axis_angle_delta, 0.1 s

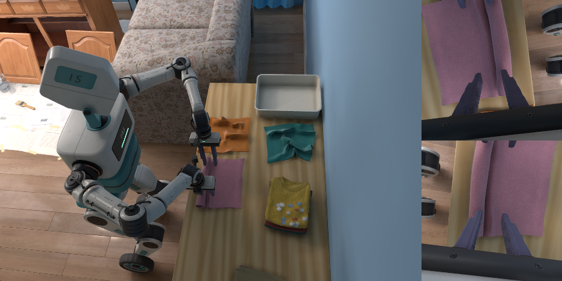R 467 -77 56, 9 23 -97, 100 0 9, 40. L 459 80 55, 8 -22 -97, -100 1 -8, 40. Base. Camera 756 -845 1493, -17 58 -79, 98 14 -11

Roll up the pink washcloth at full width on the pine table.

right position: -0.9 -0.1 0.3; rotation: -0.03 -1.00 0.00 6.7
left position: -0.8 0.0 0.3; rotation: 0.04 -1.00 0.00 6.9
base: 0.0 0.0 0.0
